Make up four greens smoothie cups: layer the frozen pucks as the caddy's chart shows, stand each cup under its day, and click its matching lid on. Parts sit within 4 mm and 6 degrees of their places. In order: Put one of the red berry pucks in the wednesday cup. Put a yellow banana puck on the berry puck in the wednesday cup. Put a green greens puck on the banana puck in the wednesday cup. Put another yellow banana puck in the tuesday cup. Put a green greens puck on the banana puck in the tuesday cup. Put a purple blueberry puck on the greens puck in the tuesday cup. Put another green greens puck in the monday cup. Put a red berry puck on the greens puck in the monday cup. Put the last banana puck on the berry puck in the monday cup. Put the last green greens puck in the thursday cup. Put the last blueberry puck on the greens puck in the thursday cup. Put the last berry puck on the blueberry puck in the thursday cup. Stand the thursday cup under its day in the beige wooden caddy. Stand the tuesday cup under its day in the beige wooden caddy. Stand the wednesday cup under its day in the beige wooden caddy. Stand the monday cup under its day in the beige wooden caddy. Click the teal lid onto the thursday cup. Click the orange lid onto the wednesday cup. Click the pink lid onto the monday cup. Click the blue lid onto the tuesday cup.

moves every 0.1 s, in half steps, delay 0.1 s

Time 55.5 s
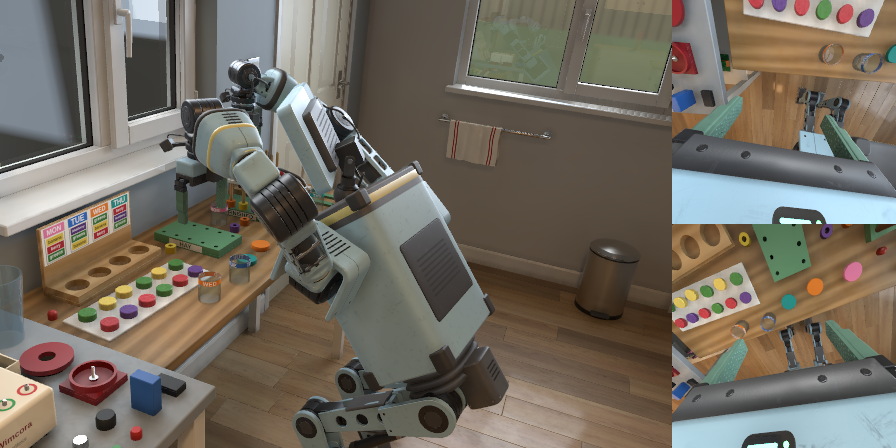C523 R445625652500600497552502585110e506608682 L438630555500600500550500586110e485601499

hold
R500496500 L500496500e492504494
R502486499e505484496 L502486499e474508486
R501472497e506470494 L501474497e465502480
R501460497e507460491 L501462497e466488482
R502452499e508454487 L502452499501500502500e473478488
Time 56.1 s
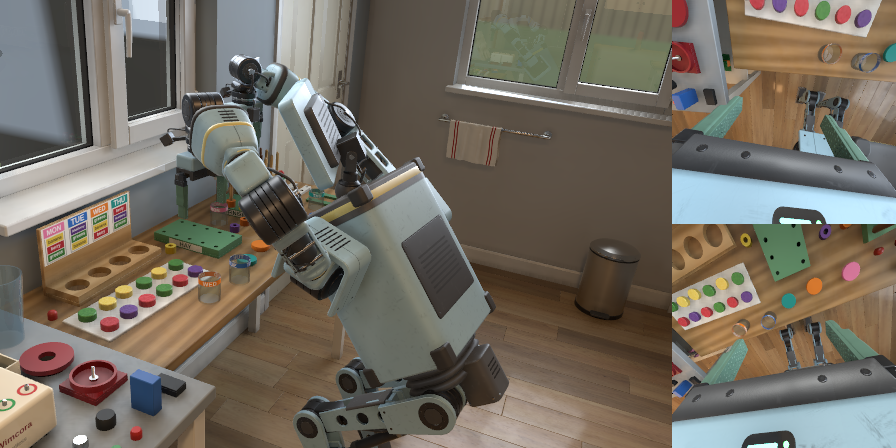C523 R445620652499600498552502585110e507602680 L439625554500600500551500586110e479600496

R503444501501500502500e507452478 L502446499e477472495
R500448500e505456479 L500450500e484470497
R500456500e505460483 L500458500e489468498
R498464501e504462488 L498464501e493468498
R500462500e504462486 L500462500e493468498
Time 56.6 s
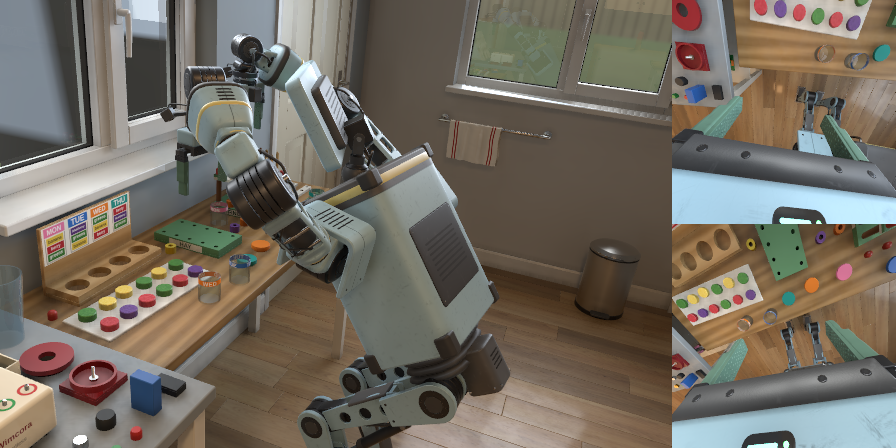C523 R446608652499600498552503585110e509593676 L439613554499600500551501586110e475594495

R500462500e504462486 L500462500e493468498
R500462500e503462484 L500460500502498499500e496466499
R498464501e502464487 L500462500e496466499
R500462500e502462487 L500462500500500500500e496466499
R500462500e504462486 L498462501e494466500
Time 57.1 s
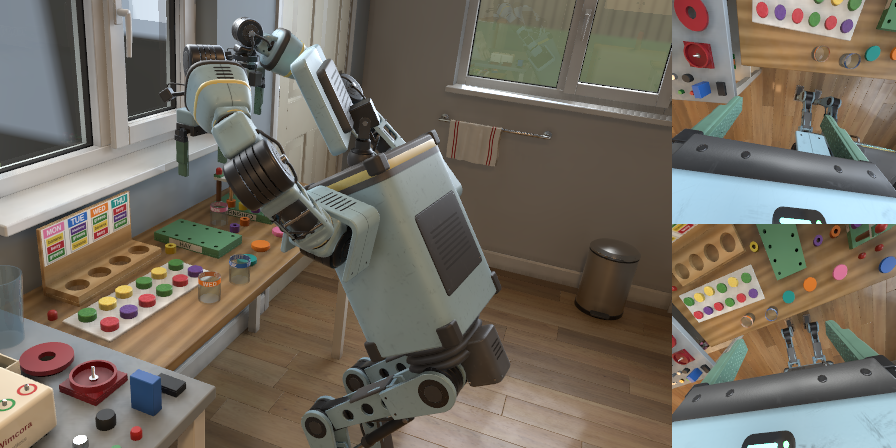C523 R445598652499600498552503585110e510583672 L439602554499600501550500587110e474585495

R500462500e503462484 L498464501e496466499
R498462501e501464485 L500464500e496466499
R498460501e500462483 L500460500e496464499
R500500500e502494506 L500500500e499496498
Re500516506 Le502516499
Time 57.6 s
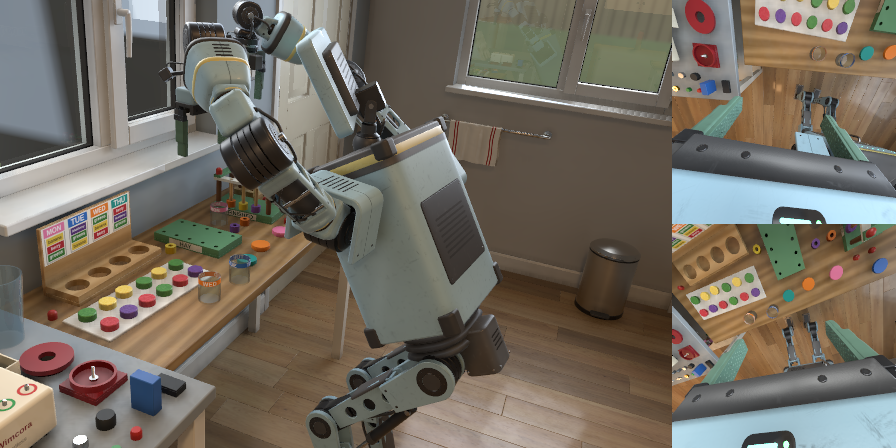C523 R445587652498600498552503585110e510573668 L439592554499600500550500586110e472575495

hold
hold
hold
hold
hold
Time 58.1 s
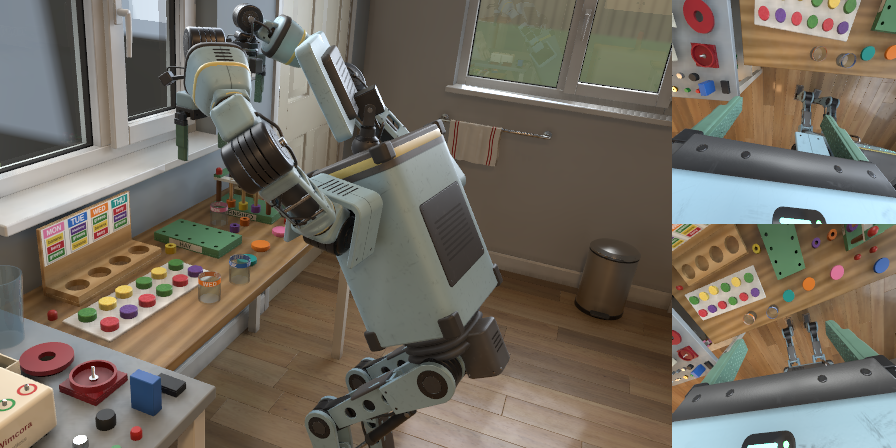C523 R445590652499600498552503585110e510575669 L439595554499600500550500586110e473577495

L497500497
L497500491502498499500
L495502485504496501500e507508489
L490502478504494501500e510510486
L487502475504492501500e509512482
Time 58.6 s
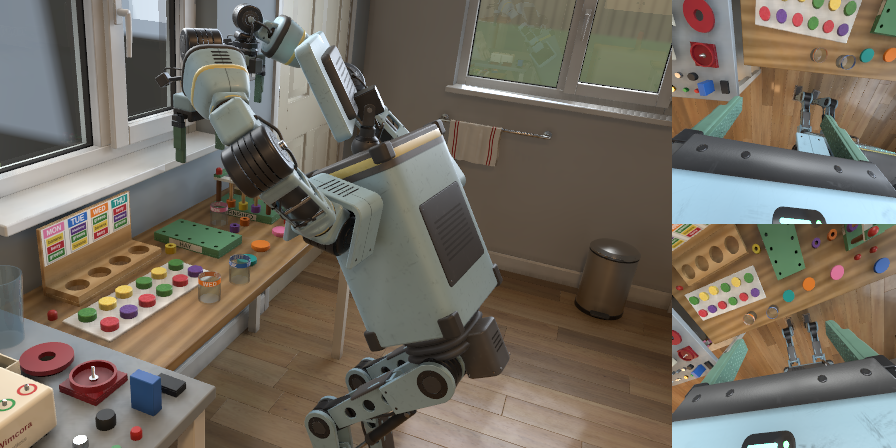C523 R445590652499600498552503585110e510575669 L438596552499600502549499587110e473579494

L485506469506490500500e507518478
L483508464509490501500e510524475
L481510458511490500500e512528473
L478514455511488500500e510530473
L477518453510488499500e509534471
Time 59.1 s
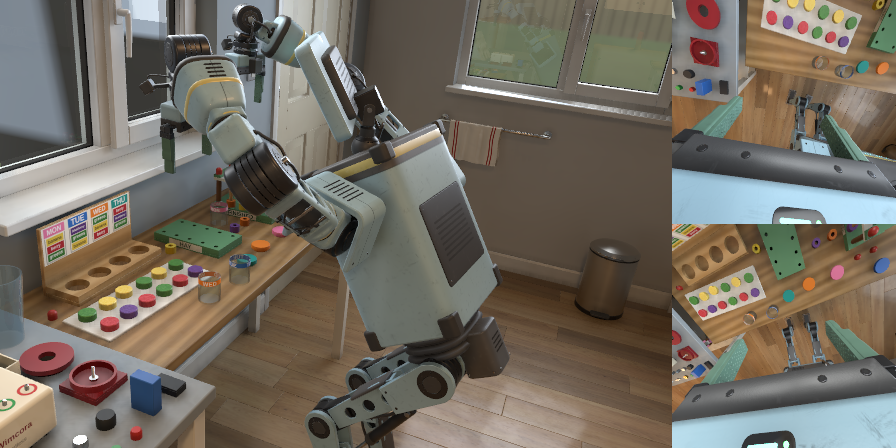C523 R445590652499600498552503585110e510575669 L433598542498599510541491591110e476584488

L477524453512488498500e507538472
L474528452514488497500e506542470
L474534452514488497500e503546473
L473538454513490495500e500550475
L470544458513490495500e495552479
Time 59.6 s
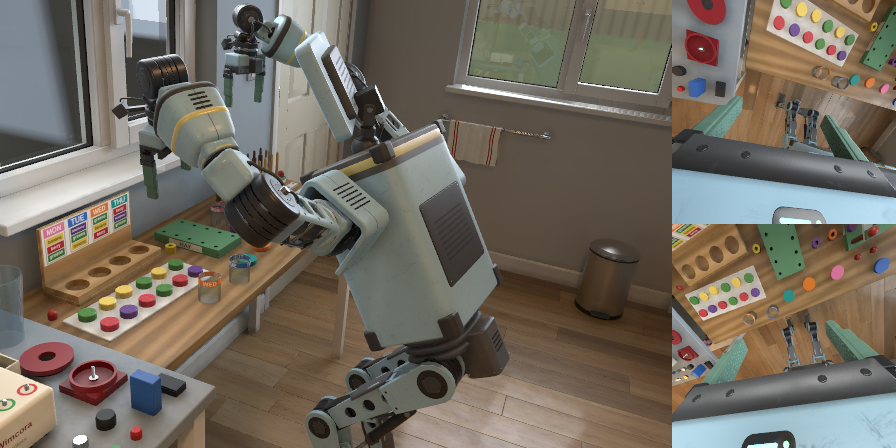C523 R445590652499600498552503585110e510575669 L427605530499597523530479593110e477595480

L468548465513492495500e491554482
L468554471511494494500e486556486
L469558477511496494500
L467560486511498494500e479554495
L464560496508500493500e473552501
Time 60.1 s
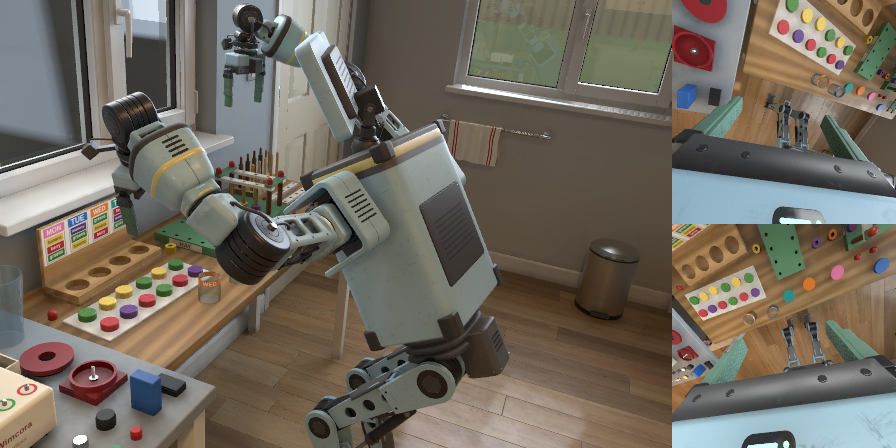C523 R445590652499600498552503585110e511574669 L418619521502594534523466591110e474610476

L463560504506502494500e465548508
L465558515506506494500e465546510
L466556523504508494500e460544514
L464550530501508496500e461534520
L464548536499508498500e457526524
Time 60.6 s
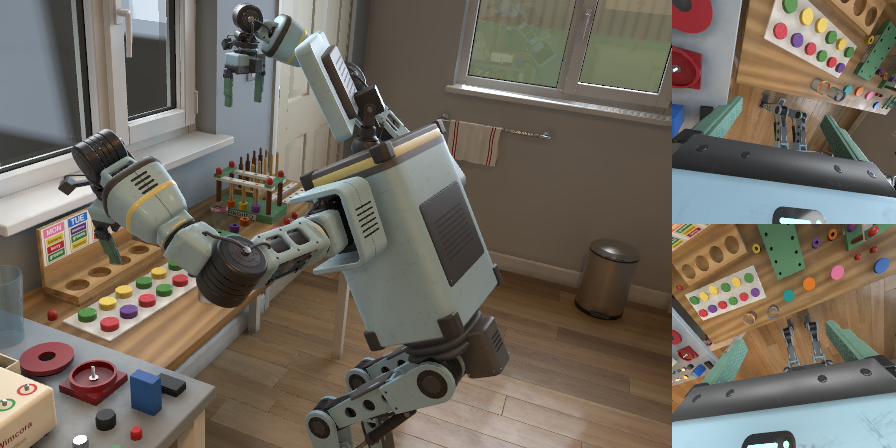C523 R445590652499600498552503585110e511574669 L408635524509591540525459588110e466623478

L465542540497510499500e459526527
Re500500500 L468534541496512499500e456516531
L469528545492512501500e456508532
Re501500502 L468522547491512503500e456498537
Re500502500 L468518547489512504500e460492536
